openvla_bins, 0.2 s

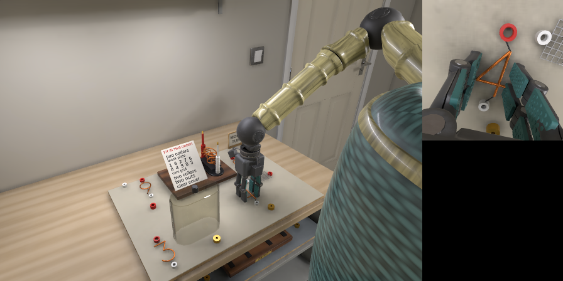R 126 174 952, 3 88 48, 88 -25 41, 40. Base. Camera 648, -2 -87 -49

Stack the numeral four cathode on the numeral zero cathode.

126 114 122 128 128 128 73 128 128 128
